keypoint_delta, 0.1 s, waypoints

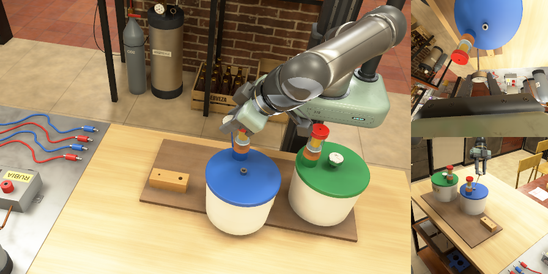R 81 507 602, -43 80 42, -43 23 -87, 34. Base. Camera 803, 4 68 73, 100 -6 0

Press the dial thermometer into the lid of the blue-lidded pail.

R537518480512505497493483529 B500500500
